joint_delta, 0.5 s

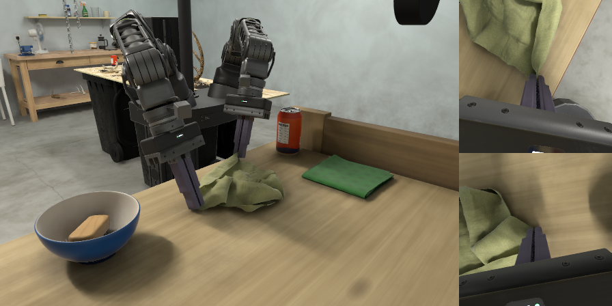R joints 42 50 21 48 -19 58 -35, 653 -545 17, 37 8 -93, 11 -99 -4, 2. L joints -45 79 -10 36 7 62 -36, 555 -311 27, 8 -33 -94, -97 -26 0, 2. Torso joints 595. Camera 1108 -916 339, -65 67 -36, 72 70 0

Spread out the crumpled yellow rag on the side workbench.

R502450529527481529527502 L496494500443496563511498
